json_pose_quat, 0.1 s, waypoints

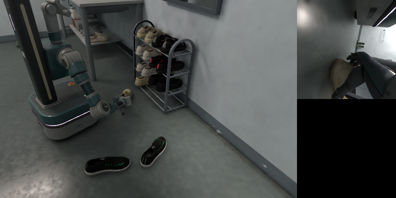R 431 -111 46, 68 46 -57, -55 83 2, 96, tips 23 -25 118, 20 104 124, 2 86 126, -14 82 123, -30 78 111. Base. Camera -405 -1289 1057, 58 58 -57, 72 -70 2
{"arm": {"position": [0.431, -0.111, 0.046], "rotation": [0.444, -0.251, 0.849, 0.140], "gripper": 0.096, "thumb": [0.023, -0.025, 0.118], "index": [0.020, 0.104, 0.124], "middle": [0.002, 0.086, 0.126], "ring": [-0.014, 0.082, 0.123], "little": [-0.030, 0.078, 0.111]}, "base": [0.000, 0.000, 0.000]}

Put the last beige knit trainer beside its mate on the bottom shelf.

{"arm": {"position": [0.442, -0.101, 0.035], "rotation": [0.443, -0.251, 0.849, 0.139], "thumb": [0.023, -0.026, 0.117], "middle": [0.002, 0.086, 0.125], "ring": [-0.014, 0.081, 0.123]}, "base": [0.000, 0.000, 0.001]}
